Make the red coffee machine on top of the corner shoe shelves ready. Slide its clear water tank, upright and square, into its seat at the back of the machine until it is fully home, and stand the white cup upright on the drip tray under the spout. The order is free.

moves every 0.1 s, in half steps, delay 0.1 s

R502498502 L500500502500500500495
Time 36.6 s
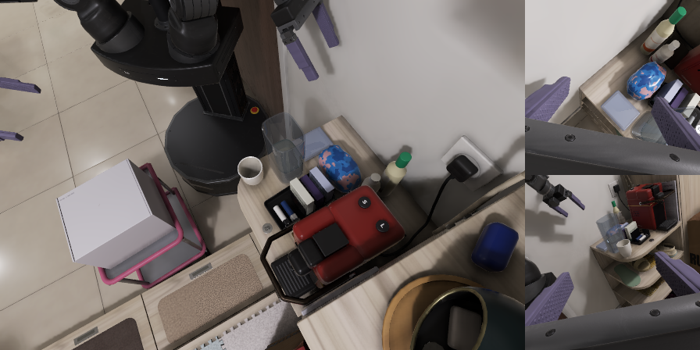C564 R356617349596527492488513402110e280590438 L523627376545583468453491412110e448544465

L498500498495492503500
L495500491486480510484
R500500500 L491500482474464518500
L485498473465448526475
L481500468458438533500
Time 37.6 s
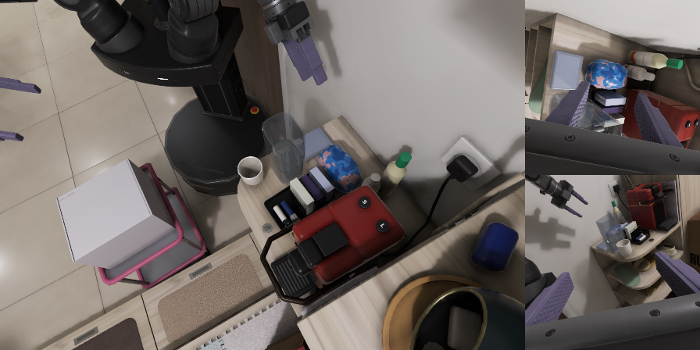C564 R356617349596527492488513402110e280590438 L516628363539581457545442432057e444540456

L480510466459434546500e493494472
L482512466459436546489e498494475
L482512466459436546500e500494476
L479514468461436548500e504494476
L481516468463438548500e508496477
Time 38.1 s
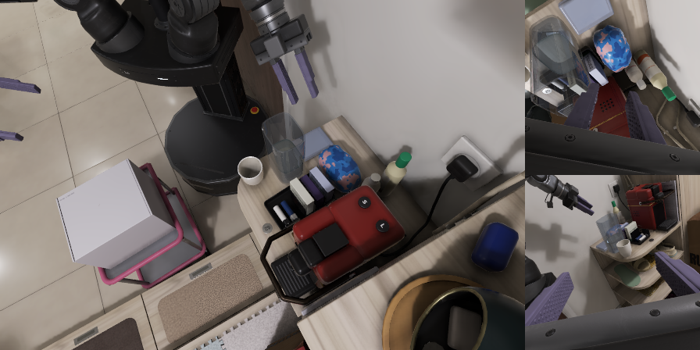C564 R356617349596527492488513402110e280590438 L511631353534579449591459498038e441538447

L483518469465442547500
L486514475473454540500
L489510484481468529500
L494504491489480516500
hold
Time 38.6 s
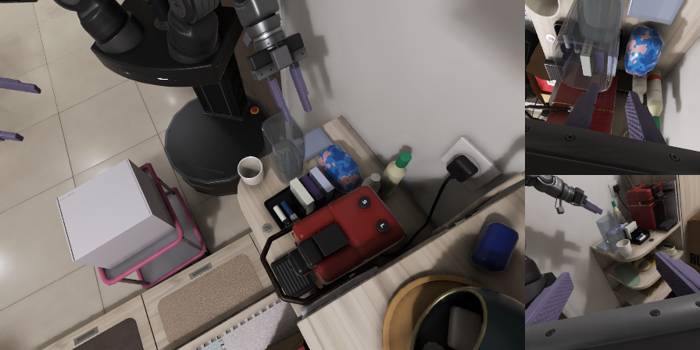C564 R356617349596527492488513402110e280590438 L507635346530577444589498545038e444537442

L500498502498500502500
hold
hold
hold
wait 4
L502512498
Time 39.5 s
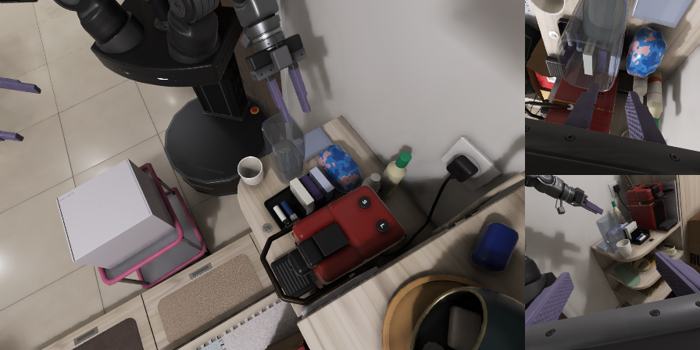C564 R356617349596527492488513402110e280590438 L506635346530577443588500547038e445537442

L505528495500500500497
L506540491
L506546489
L506546491
L505542493
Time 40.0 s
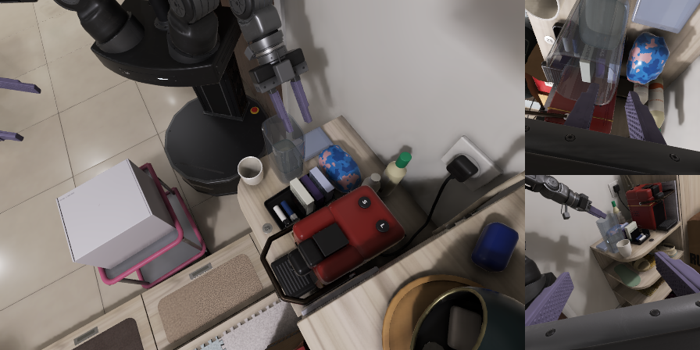C564 R356617349596527492488513402110e280590438 L507644343530577443589500547038e453537437

L505534493500500500493
L505526495
L502514498
hold
hold
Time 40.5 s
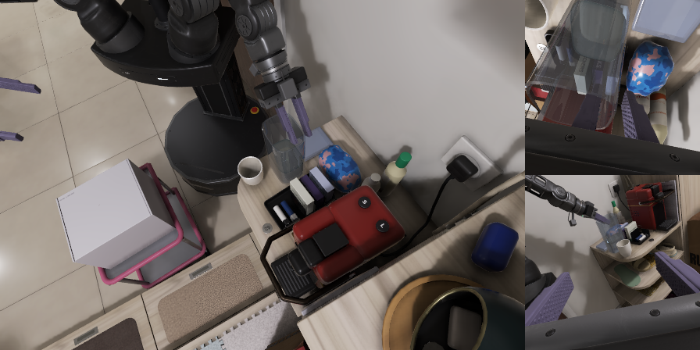C564 R356617349596527492488513402110e280590438 L508652341530577443588500547028e461538431

L500498502500500500472
hold
hold
L502498502
hold
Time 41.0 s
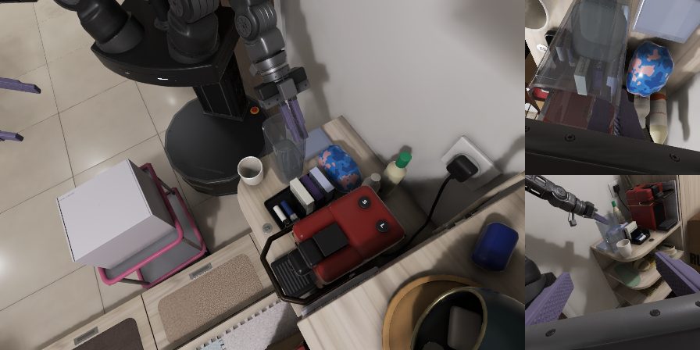C564 R356617349596527492488513402110e280590438 L508652341530577443589500547008e461538431

hold
hold
hold
L502486502
L502472502
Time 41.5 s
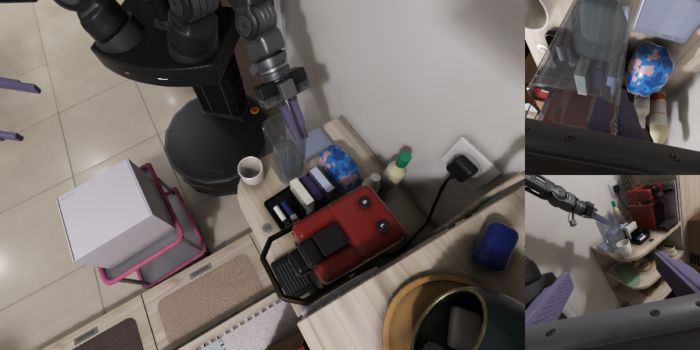C564 R356617349596527492488513402110e280590438 L508652341530577443589500547008e461538431

L500452500
L498434500
L500416502
L502408500
L507410497
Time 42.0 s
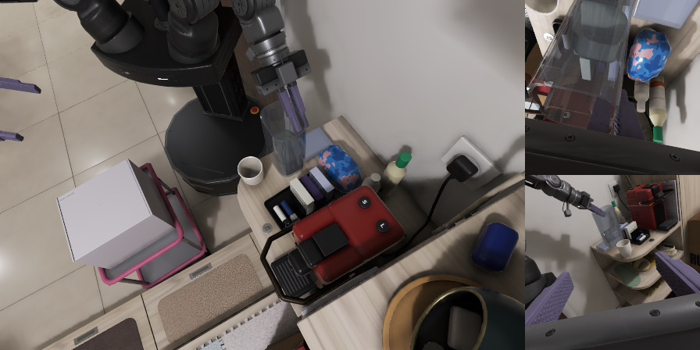C564 R356617349596527492488513402110e280590438 L508639342529578444589500547008e449537436

L515420497
L528434493e488500500
L543446489e506498487
L558458484
L574468483
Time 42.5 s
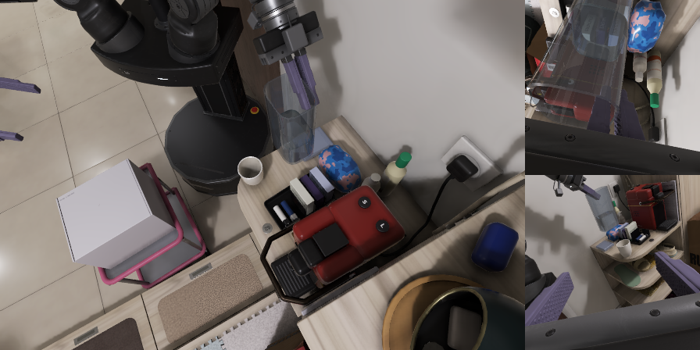C564 R356617349596527492488513402110e280590438 L514619340530577444589500546008e443537438

L585474479
L592476476
L588480473498498500500
L583484470
L570488460
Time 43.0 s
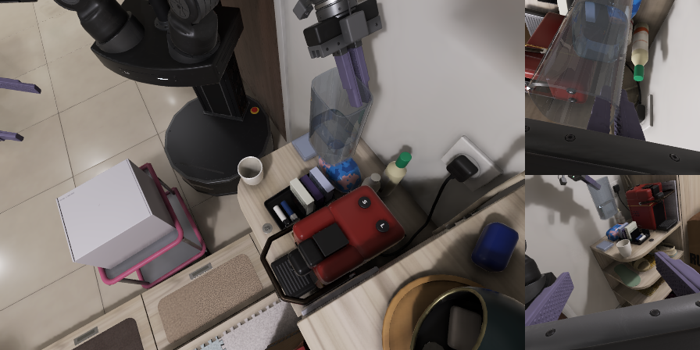C564 R356617349596527492488513402110e280590438 L537613333530577444588500547008e459538429

L560494450
L552502434
L546508423
L543510418
L539508418
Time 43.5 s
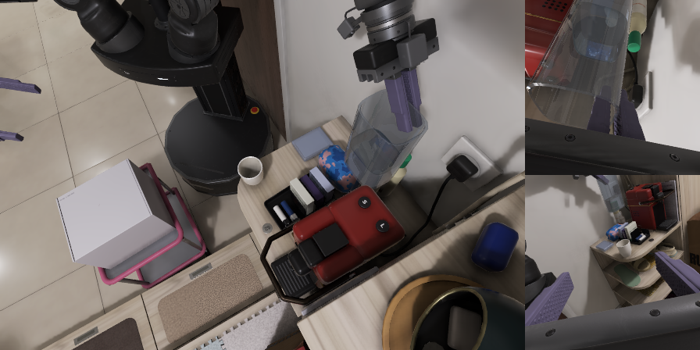C564 R356617349596527492488513402110e280590438 L555614317530577445588499547008e478546416

L533506427
L527504440
L520500457
L511498472
L504496489
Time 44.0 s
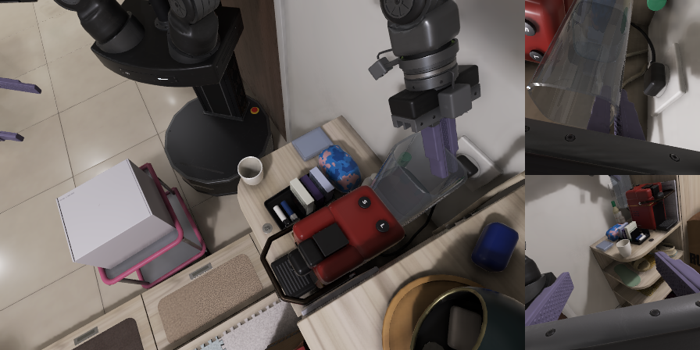C564 R357617349596527492488513402110e280590438 L564618298530577444588499547008e491559403

hold
hold
L496492501
L496496501500500502500
L498508502
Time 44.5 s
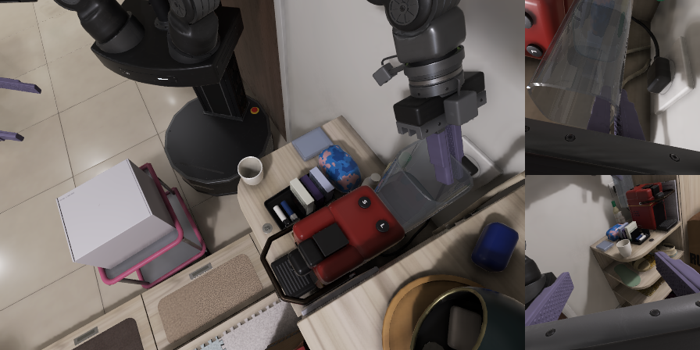C564 R356617349596527492488513402110e280590438 L565618296531577444588499547008e491561401

L497522504
L497544504498502502500
L497564504e518516501
L497578504
L497578504
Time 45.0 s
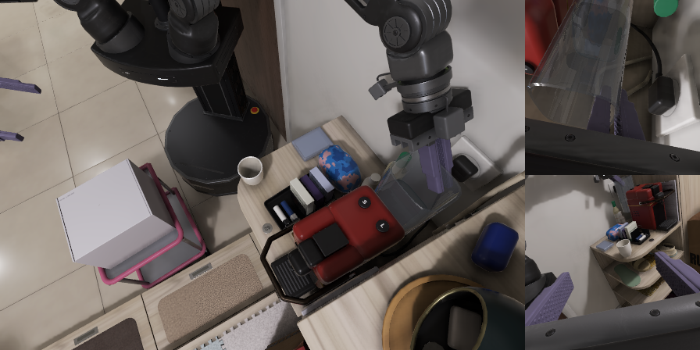C564 R356617349596527492488513402110e280590438 L565629296530577443588500547008e493563401

L497564504
L497550506
L495534503
L492524501
L488510498
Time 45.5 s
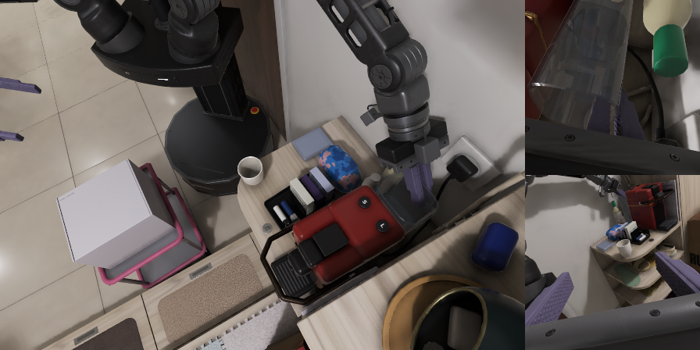C564 R356617349596527492488513402110e280590438 L565647296530577443589500546008e497567399

L486500498
L488498500
L492498501500500502500
hold
hold
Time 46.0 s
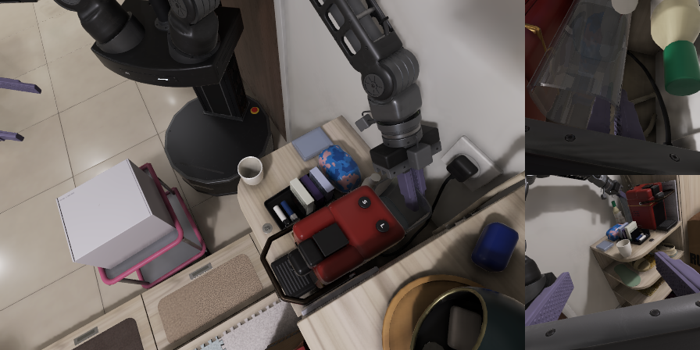C564 R357617349596527492488513402110e280590438 L563649295530577444588500547008e496568399

hold
L494500499500500500518
hold
hold
hold
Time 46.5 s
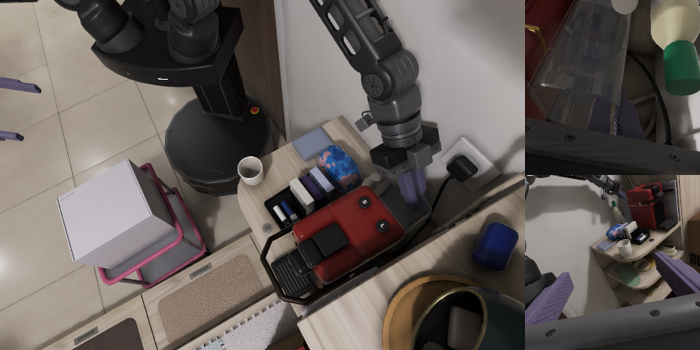C564 R356617349596527492488513402110e280590438 L563649295530577444588500547008e496568398

hold
hold
L499498504
hold
hold
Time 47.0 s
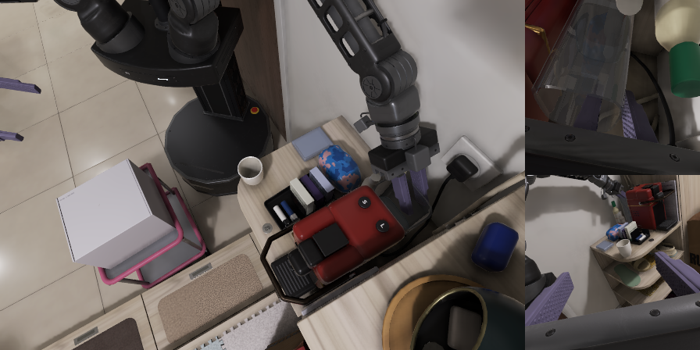C564 R356617349596527492488513402110e280590438 L562650295530577444588500547026e496568398

hold
hold
hold
L499496504
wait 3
L497478508
L491456515
L486434524
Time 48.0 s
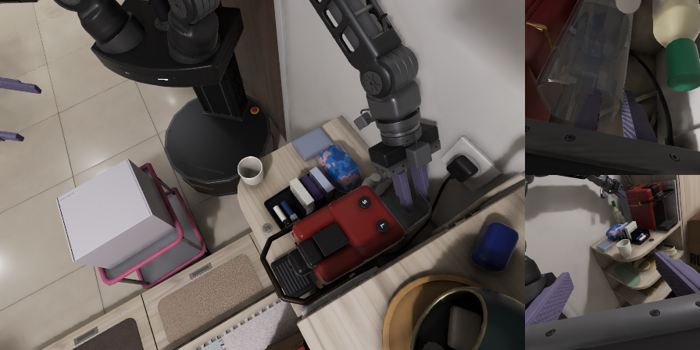C564 R357617349596527492488513402110e280590438 L562646296530577443588500547026e495566399

L477420526500500500508
L451426516500498500500
L423440500498496500517
L408454492498496500500
L404460491500494500517
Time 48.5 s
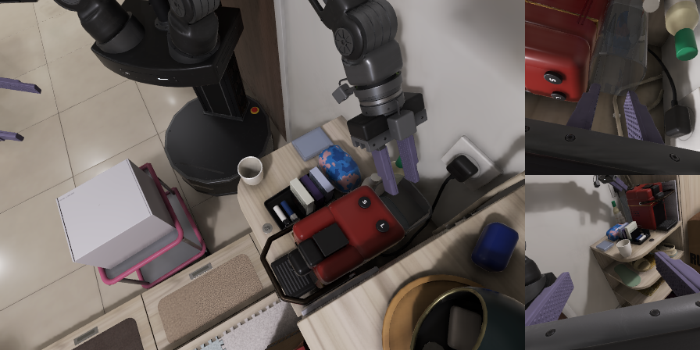C564 R356617349596527492488513402110e280590438 L548629299531576443588500548039e486554406

L402468491500492498500
L400476492498492498509
L397486498498490498500
L398498504498488498507
L401512511496486497500
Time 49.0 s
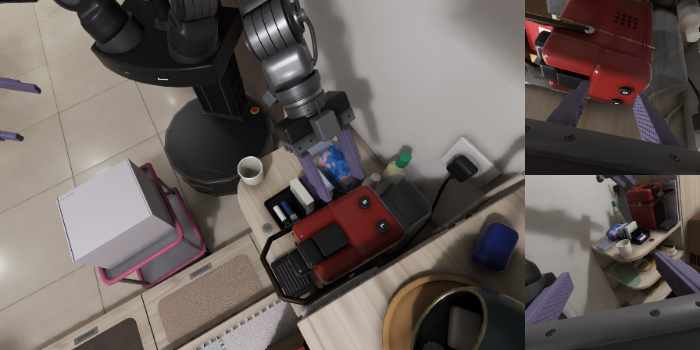C564 R356617349596527492488513402110e280590438 L520623297537575445583499555064e475546412

L404524515497484495508
L405530518497484495500
L405532518494482497507
L407532518494482497500
L409534520495482495508
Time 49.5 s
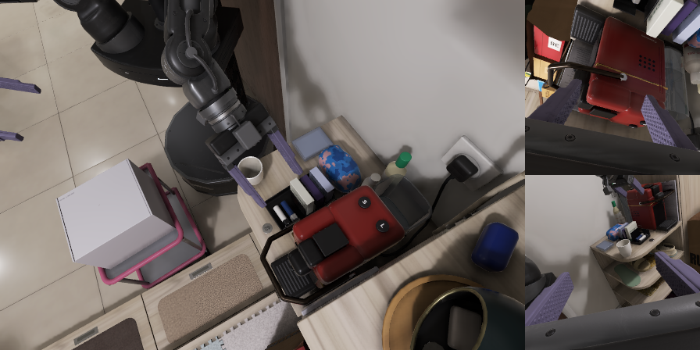C564 R356617349596527492488513402110e280590438 L494630301548571449574498567082e471544412

L412540527495482495500
L417544534495480495506e496520444
L423550543497478495500
L434558551497478495500
L445564559495480495500
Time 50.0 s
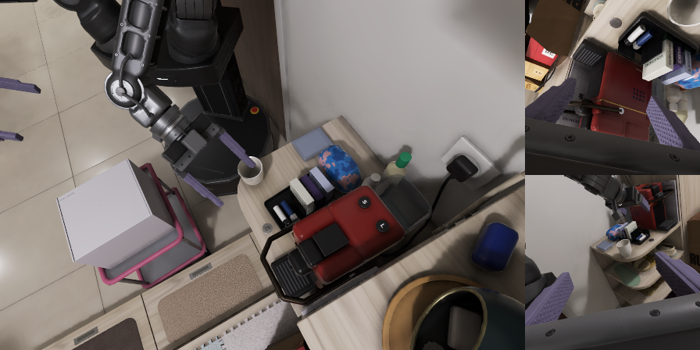C564 R356617349596527492488513402110e280590438 L470643310561566456560498580096e469548399

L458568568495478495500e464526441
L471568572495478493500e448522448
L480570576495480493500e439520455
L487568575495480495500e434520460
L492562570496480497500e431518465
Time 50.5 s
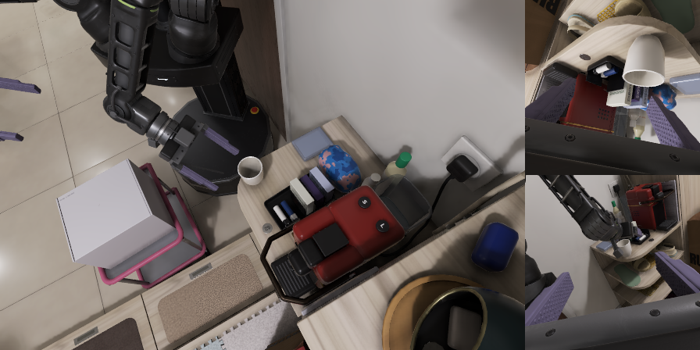C564 R356617349596527492488513402110e280590438 L461662329573560466544499590096e457555384

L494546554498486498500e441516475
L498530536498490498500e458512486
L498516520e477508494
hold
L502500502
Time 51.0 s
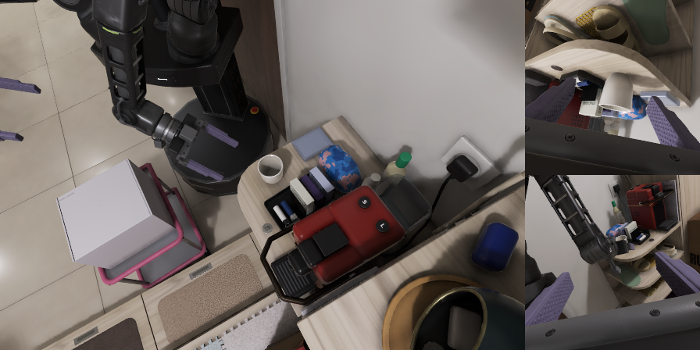C564 R356617349596527492488513402110e280590438 L459671339577557472534500594096e444559378

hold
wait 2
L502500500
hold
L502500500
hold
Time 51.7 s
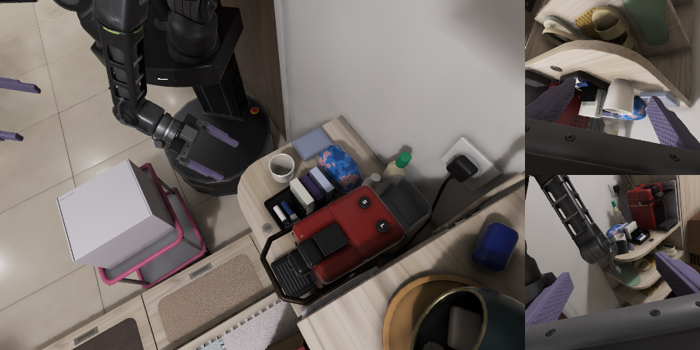C564 R356617349596527492488513402110e280590438 L460671339577557472534500594096e444559378

hold
L518500501e497494506
L536500502e498488512
L554498504e503484519
L570498504500502500500e515484519
L581502502
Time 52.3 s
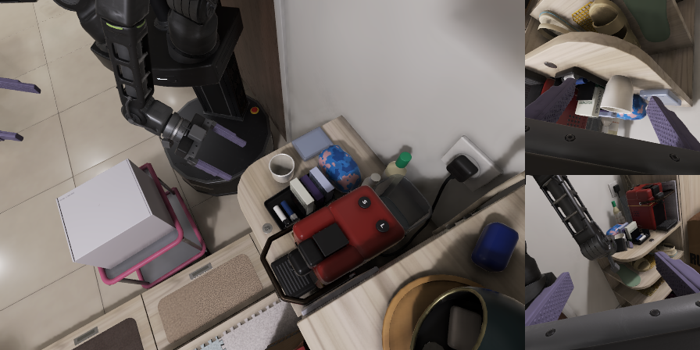C564 R356617349596527492488513402110e280590438 L467672339577557472534500594096e444556381

L584508499498502500497
L575518491
L566526485500502500492
L551526485
L541524487500500500494
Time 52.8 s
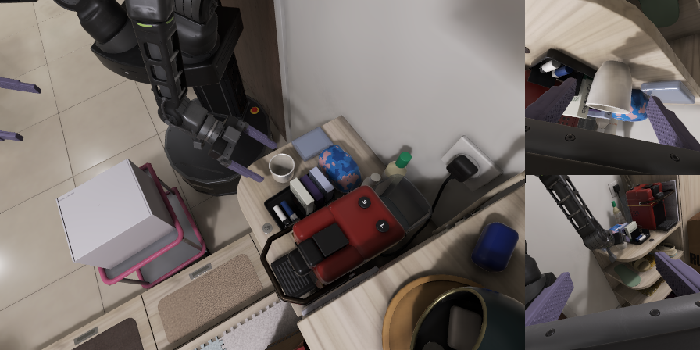C564 R356617349596527492488513402110e280590438 L488676337577557471536500593090e451557381

L532520489
L526514492
L515506495
hold
hold
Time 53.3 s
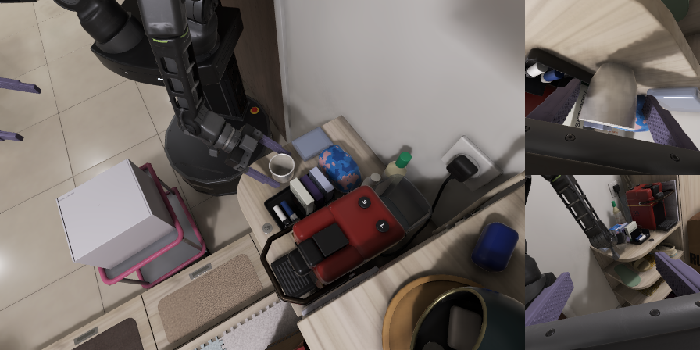C564 R356617349596527492488513402110e280590438 L496680334577557471536500593084e453561377

L500500502500500502493
L500500502
hold
L500498502500500500493
L500498502500500500493
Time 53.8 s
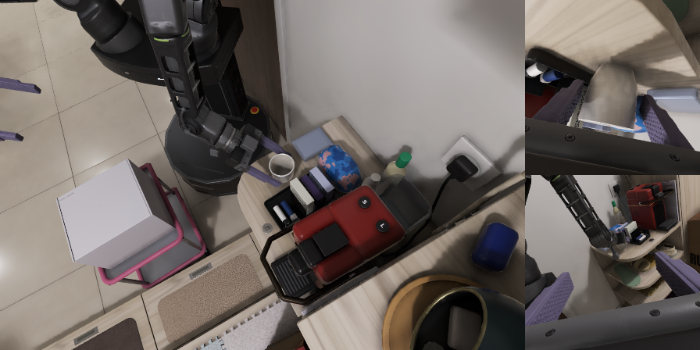C564 R356617349596527492488513402110e280590438 L496681334576558471536500593074e453560377

L500498502500500500493
L500500500500500500493
L500500500500500500493
L502500502500500500493
hold
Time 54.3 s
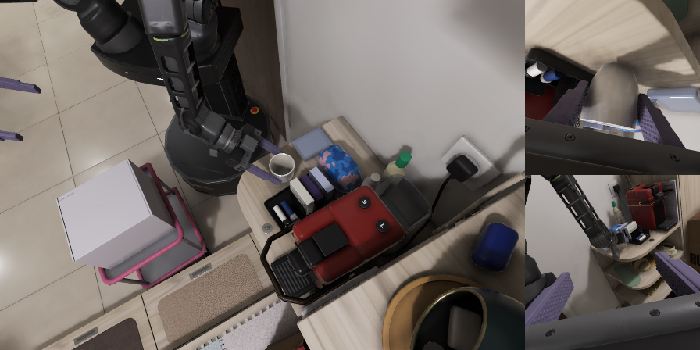C564 R356617349596527492488513402110e280590438 L496680334576557471536500593064e453560377

L500498502500500500493
L498490500
L494480499
L488466498
L485456495
L485456495
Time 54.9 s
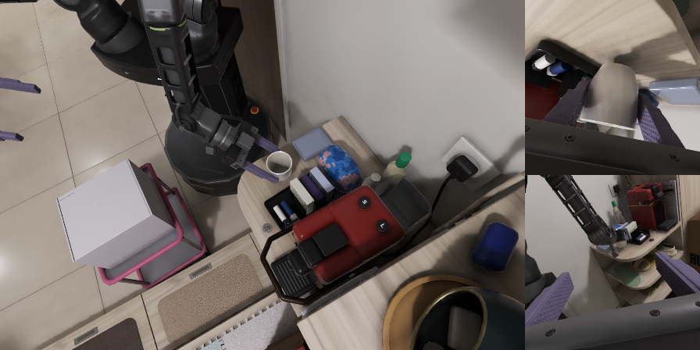C564 R356617349596527492488513402110e280590438 L494675334576558471536500593064e454558380

L489464496
L494478497
hold
hold
hold
L486498487498498500500
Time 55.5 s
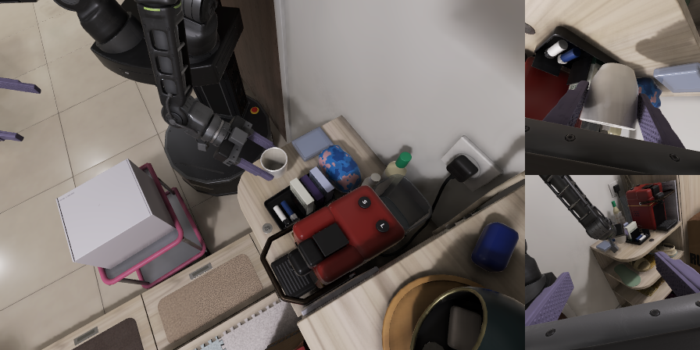C564 R356617349596527492488513402110e280590438 L492669332576558471536500593064e455553385

L467498470498496500500
L450500452500494500500
L442500437500492500500
L449498422500490500500
L465500412500490500500
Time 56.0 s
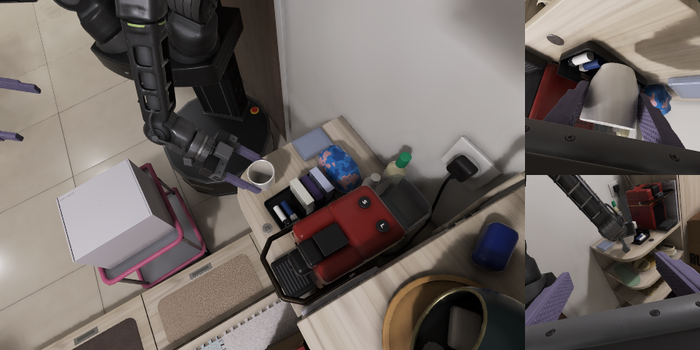C564 R356617349596527492488513402110e280590438 L482669322578557474531500595064e448558379

L486500408500492500500
L505498403498492500500
L519498404498494502500
L531500406498494500500
L537500415498494500500
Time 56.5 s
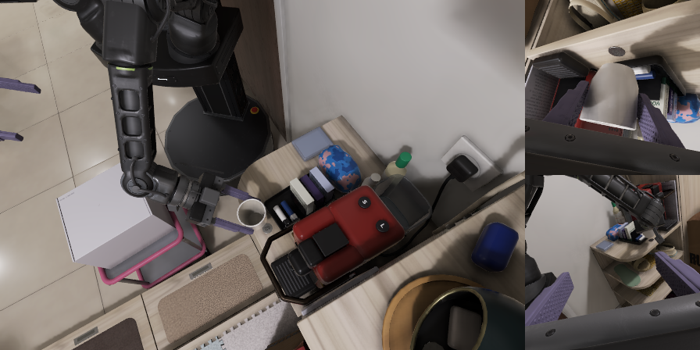C564 R356617349596527492488513402110e280589438 L479670296580558483522499598064e443572367

L537502427498496500500
L539502438498496500500
L540504446498496500500
L543504453498496500500
L543504455
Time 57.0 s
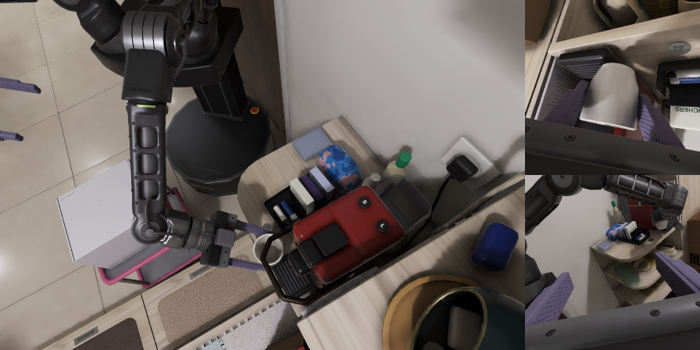C564 R356617349596527492488513402110e280589438 L488671277581558488516499599064e444590359

L540504458498498498500
L537506466498496498500
L526508480
L514508492
hold
